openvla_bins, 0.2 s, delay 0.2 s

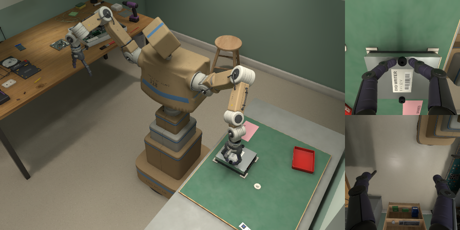R -565 -281 1890, 2 71 70, 81 40 -43, 126, tips 0 -74 146, 0 74 147. L 310 245 1604, 2 71 71, -83 -39 41, 24, tips 0 21 146, 0 -20 147. Base. Camera 1386, -2 -71 -70

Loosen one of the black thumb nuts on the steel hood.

128 128 128 128 128 128 255 128 128 128 128 128 128 128 128 128 128 127 127 30 128 125 129 128 133 128 128 128 128
